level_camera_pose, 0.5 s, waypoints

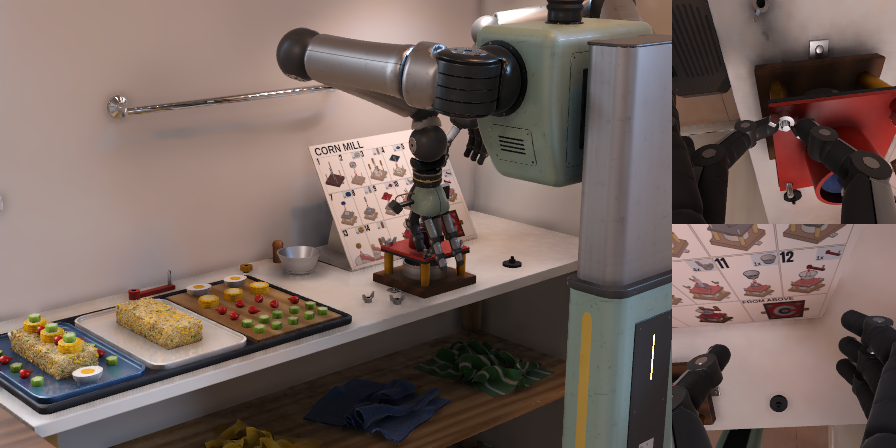R 293 533 2599, -16 97 19, 76 0 65, 91, tips 0 -55 145, 23 54 147, 0 54 147, -23 54 147. L 186 646 2219, 1 99 17, -53 -13 83, 13, tips 0 19 145, 23 -89 140, 0 -12 146, -23 -86 142. Base. Camera 748, 0 26 97, 100 0 0
R573633900484597519576500565091t500500500i500500500m500500500r500500500 L546662805501599517447487583013t500500500i500500500m500500500r500500500 B500500500

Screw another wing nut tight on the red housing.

R573633900484597519576500565092t500501500m500501500 L547661805501599517466484593000t500490496i500506503m500516493r500497498
